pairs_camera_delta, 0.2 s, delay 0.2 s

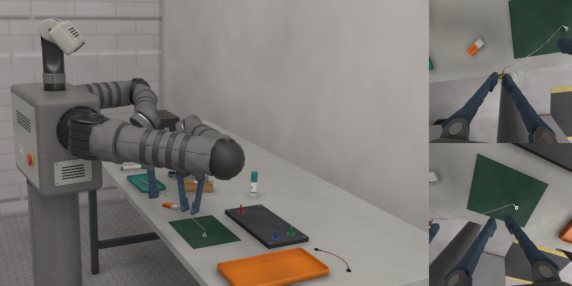R -77 203 1734, -3 96 26, 81 17 -55, 21. L -202 165 1844, 7 94 33, 11 32 -94, 11. Camera 1585, 3 -97 -26

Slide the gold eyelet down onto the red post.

R: position x=-11 y=-9 z=-21 rotation rx=-1.6 ry=+13.6 rz=+3.3 | L: position x=+39 y=-49 z=+28 rotation rx=-4.1 ry=+24.9 rz=+14.8 grip=-11
